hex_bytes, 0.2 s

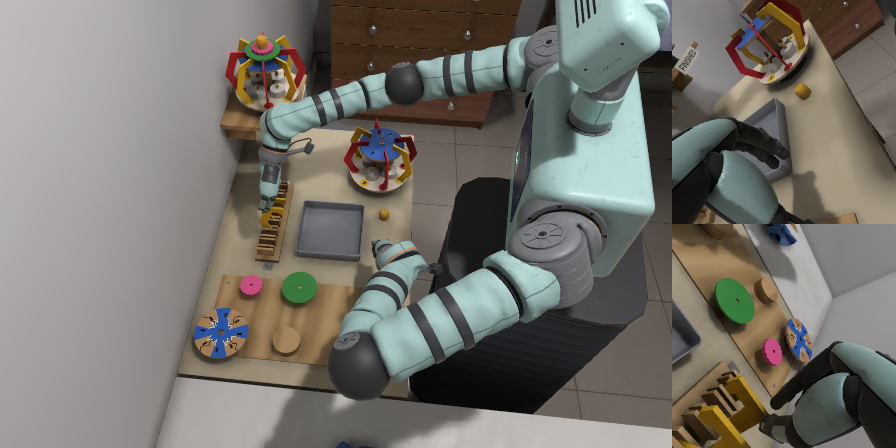R -168 950 736, -25 97 3, -11 0 -99, 2, tips 12 29 104, 13 49 106, 5 37 62. L 106 992 589, 0 100 0, 27 0 -96, 65, tips 13 0 105, 18 -78 106, 4 -78 105. Base. Camera 1082, 0 81 58, 100 0 0

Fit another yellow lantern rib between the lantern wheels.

820807865800800800FFF80E81F80180E7CA803800800800800800800800800800317800800800800800800800800800800800800
